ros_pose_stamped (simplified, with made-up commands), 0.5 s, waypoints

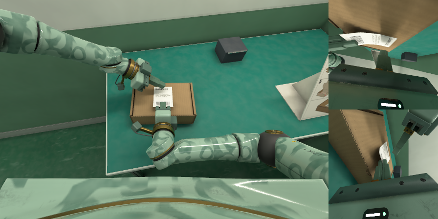R 416 6 99, 93 1 -38, 38 0 93, 0. L 501 11 118, 1 -79 -61, 100 2 -1, 0. Base. Camera 119 1 594, 49 0 -87, 0 -100 0
right_pose: {position: {x: 0.4156, y: 0.0059, z: 0.0992}, orientation: {x: 0.583, y: 0.590, z: 0.398, w: 0.391}}
right_gripper: {position: 0.0000}
left_pose: {position: {x: 0.5012, y: 0.0114, z: 0.1178}, orientation: {x: 0.628, y: 0.642, z: -0.312, w: 0.309}}
left_gripper: {position: 0.0000}
base: {forward: 0.0000, left: 0.0000, turn_left: 0.000}

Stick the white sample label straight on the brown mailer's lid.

right_pose: {position: {x: 0.4156, y: 0.0059, z: 0.0965}, orientation: {x: 0.584, y: 0.591, z: 0.398, w: 0.391}}
right_gripper: {position: 0.0130}
left_pose: {position: {x: 0.5011, y: 0.0118, z: 0.0892}, orientation: {x: 0.628, y: 0.642, z: -0.312, w: 0.309}}
left_gripper: {position: 0.0001}
